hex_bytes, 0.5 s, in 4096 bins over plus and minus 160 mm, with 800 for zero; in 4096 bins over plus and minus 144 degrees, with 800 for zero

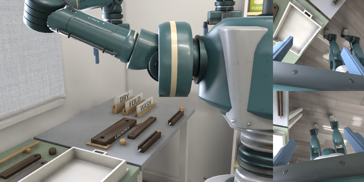R 314 104 1000, 0 100 0, 100 0 -5, 110. L -79 140 923, 0 100 0, 100 0 -5, 110. Base. Camera 560, 0 26 96, 100 2 0

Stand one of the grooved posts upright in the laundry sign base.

800800800800800800000800800800800800800000C9F43284F
